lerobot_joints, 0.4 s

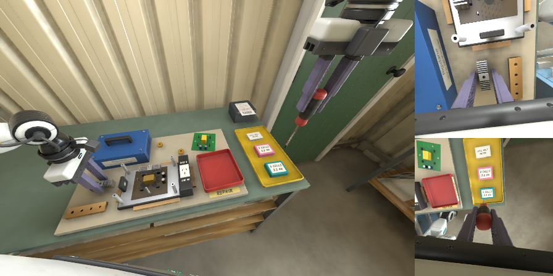R joints 118 35 -93 82 -69 107 -136, 485 -202 309, 0 0 -100, 8 -100 0, 29. L joints 71 91 -81 123 -95 81 -38, 324 410 44, 0 0 -100, -94 -34 0, 34. Torso joints 376. Base. Head 8 45. Camera 151 11 497, 70 10 -71, 14 -99 0
{"right_j1.pos": 118.3, "right_j2.pos": 35.3, "right_j3.pos": -92.8, "right_j4.pos": 81.6, "right_j5.pos": -68.7, "right_j6.pos": 106.6, "right_j7.pos": -135.8, "right_grip.pos": 22, "left_j1.pos": 70.6, "left_j2.pos": 91.4, "left_j3.pos": -80.6, "left_j4.pos": 123.4, "left_j5.pos": -95.2, "left_j6.pos": 81.4, "left_j7.pos": -37.9, "left_grip.pos": 26, "t1.pos": 375.9, "forward.pos": 0.0, "left.pos": 0.0, "turn_left.pos": 0.0, "pan.pos": 7.9, "tilt.pos": 45.1}

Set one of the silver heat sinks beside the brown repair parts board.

{"right_j1.pos": 118.4, "right_j2.pos": 35.4, "right_j3.pos": -92.8, "right_j4.pos": 81.6, "right_j5.pos": -68.7, "right_j6.pos": 106.7, "right_j7.pos": -135.8, "right_grip.pos": 0, "left_j1.pos": 73.1, "left_j2.pos": 92.1, "left_j3.pos": -76.9, "left_j4.pos": 124.1, "left_j5.pos": -91.7, "left_j6.pos": 86.5, "left_j7.pos": -38.1, "left_grip.pos": 26, "t1.pos": 376.0, "forward.pos": 0.0, "left.pos": 0.0, "turn_left.pos": 0.0, "pan.pos": 7.9, "tilt.pos": 45.1}
